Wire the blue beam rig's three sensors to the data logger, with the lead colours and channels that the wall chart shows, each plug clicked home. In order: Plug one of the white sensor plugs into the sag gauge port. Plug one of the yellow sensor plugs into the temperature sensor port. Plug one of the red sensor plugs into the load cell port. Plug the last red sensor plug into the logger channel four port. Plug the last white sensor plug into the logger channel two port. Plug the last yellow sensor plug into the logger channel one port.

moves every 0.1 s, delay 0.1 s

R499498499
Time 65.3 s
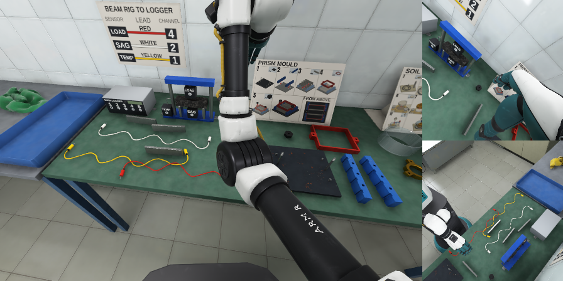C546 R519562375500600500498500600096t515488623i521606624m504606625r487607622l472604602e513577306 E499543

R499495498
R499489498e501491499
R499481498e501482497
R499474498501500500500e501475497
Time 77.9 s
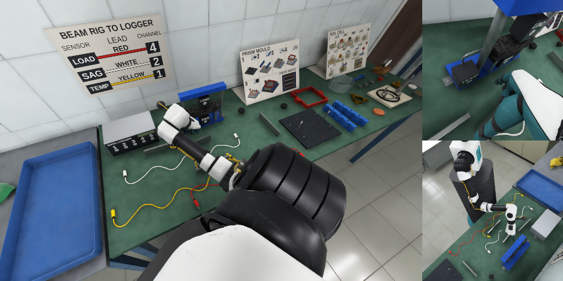C552 R471662385476597500560515578072t515488623i515605624m506543575r490540566l479539560e518628307 E445551

R559514506508518499500
R556511505509516500500
R552507503508514500500
R547503502508513500500
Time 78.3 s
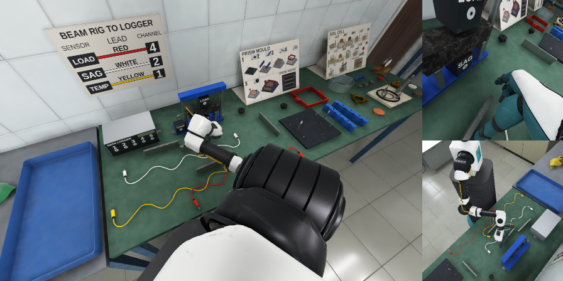C552 R496669389478596518578506562072t515488623i515605624m506543575r490540566l479539560e541624306 E445551

R543501501508512501500
R539500500507510501500
R534499500507508501500
R530498499506507501500
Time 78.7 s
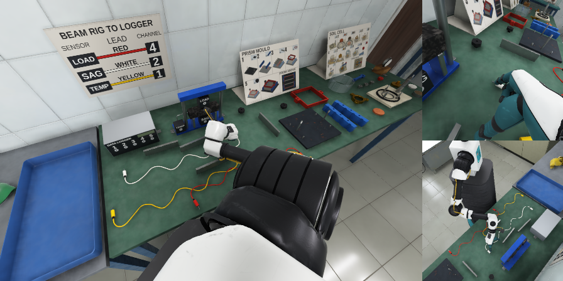C552 R515669390481593532587501548072t515488623i515605624m506543575r490540566l479539560e558615307 E445551

R526497498505507501500
R521496498505506501500
R518497498505504501500
R515497498504504501500
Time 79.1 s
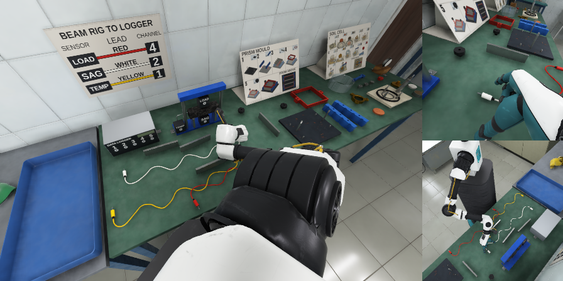C552 R526669390482589541592500540072t515488623i515605624m506543575r490540566l479539560e569605309 E445551

R512497498503503501500
R509497498502502501500
R507498498501502501500
R505498499501502501500
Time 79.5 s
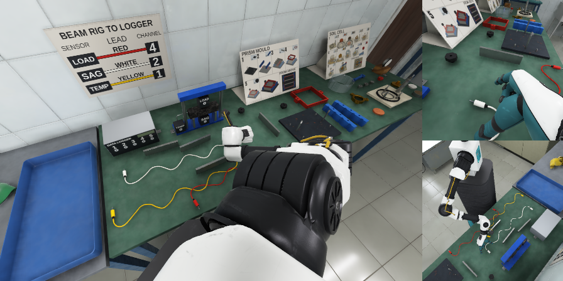C552 R531668389483587546593500536072t515488623i515605624m506543575r490540566l479539560e574599310 E445551

R503498499
hold
hold
hold
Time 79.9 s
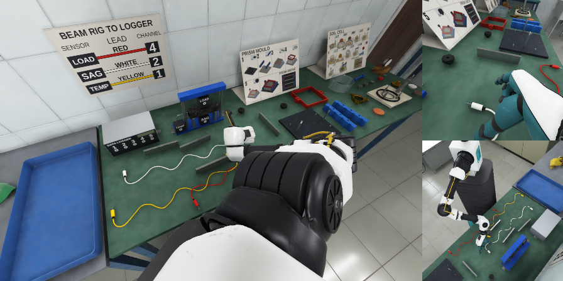C552 R533668389482587547594500535072t515488623i515605624m506543575r490540566l479539560e575595312 E445551

hold
hold
R498498499
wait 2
R499498500
hold
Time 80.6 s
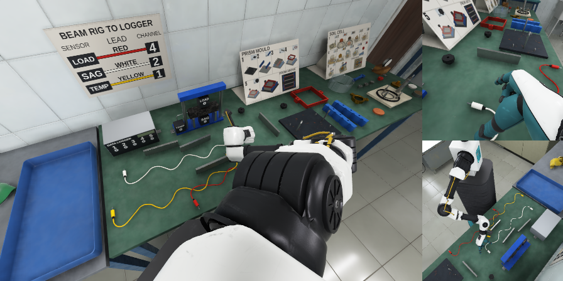C552 R533668389482587547594500535072t515488623i515605624m506543575r490540566l479539560e575596312 E445551

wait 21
Rt500501501i500498501
Rt500512501i500483499
hold
Rt500513501i500487495
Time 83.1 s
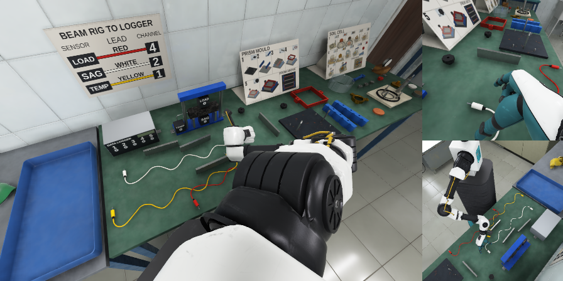C552 R533668389482587547594500535061t515493624i515594625m506543575r490540566l479539560e575595312 E445551

Ri501487483
Rt500504497i501489485
Rt500506493i501490489
Rt500511485i501491497
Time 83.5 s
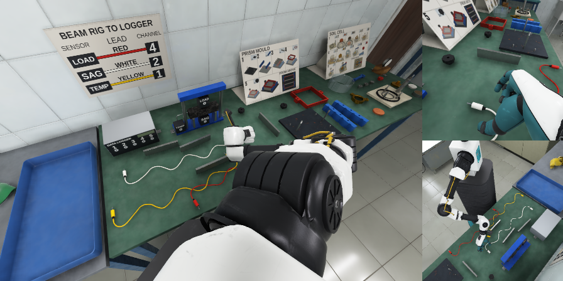C552 R533668389482587547594500535041t515504624i516577609m506543575r490540566l479539560e575595312 E445551

Rt501511484i501495500
Rt501510488i501495500
Rt501510495i500498500
Rt501506499i500499500
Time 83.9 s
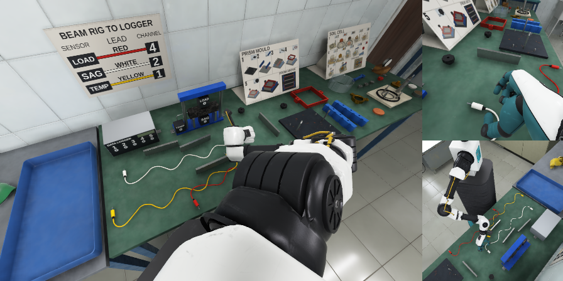C552 R533668389482587547594500535024t516518607i517570608m506543575r490540566l479539560e575595312 E445551

Rt500505499i501492498m500500498r500500499l500501499
Rt500501500i500499500m500501500r500501500l500501500
Rt500502500
Rm500500501r500500501l500500501
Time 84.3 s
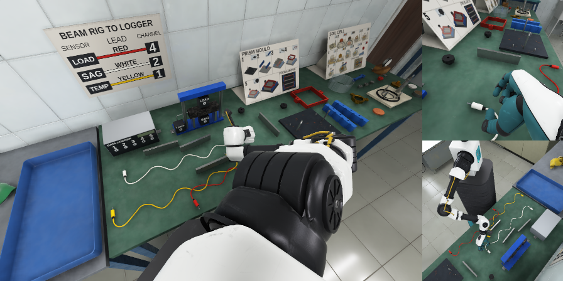C552 R533668389482587547594500535016t517524606i518566607m506544574r490540566l478539559e575595312 E445551

hold
R497501502498499499500i500501500
R496505506494498497500
R494508509490496496500
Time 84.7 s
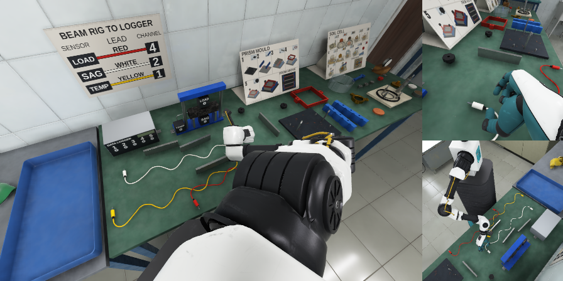C552 R532668390483588544593500536016t517525607i517568608m506543574r490540566l478539560e574596312 E445551

R493510512488495495500
R494512512488495494500
R494514510489496494500
R495515506492497496500
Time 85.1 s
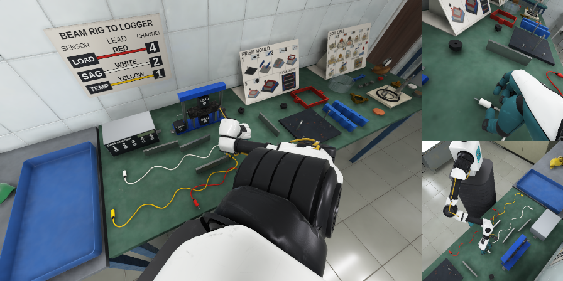C552 R530674394488596527591500542016t517525607i517569607m506543574r490540566l478539560e567605312 E445551

R496514502495498498500
R498509500
hold
R500501499
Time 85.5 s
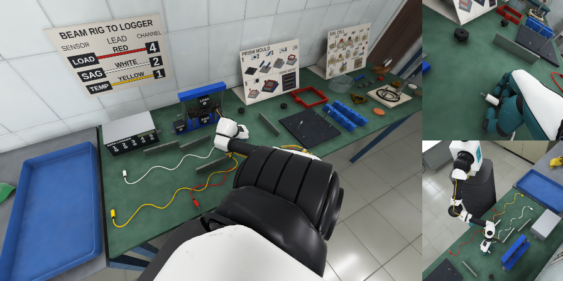C552 R529680395490597520590500545016t517525606i517569607m506543574r490540566l478539560e559612311 E445551

hold
Rt501501500i500499500
Rt501511500i501489500
Rt501510497i501491496m500500498r500500498l501500498
R500500499500501499500t502519492i503483491m500500497r500500497
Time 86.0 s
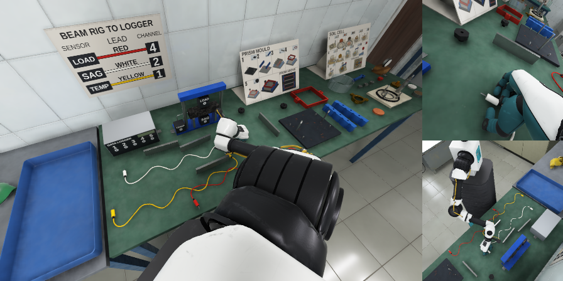C552 R529680395489597520589501545013t517527606i517566607m506543574r490540566l478539560e559612311 E445551

Rt503523488i505481487m500500497r500500497l501500497
R499492499502500499500t502518491i503484492m500500497r500500497
R497480499506500498500t502514494i503487494m500500497r500500497l501500497
R495472499508500496500t501508496i502489495m500500497r500500497
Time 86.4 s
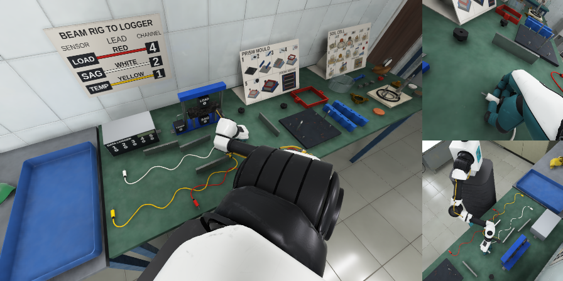C552 R529679395490597521590499544000t518538604i519559605m506543571r490540563l479539557e559612311 E445551

R494470499509500496500t500504497i501493496m500500497r500500497l500500498
R489473499511500495500t500506496i502491495m500500497r500500497l500500498
R483478499513500494500t501506497i502492496m500500497l500500498
R475486498515499494500t501507496m500500497r500501497l500501498
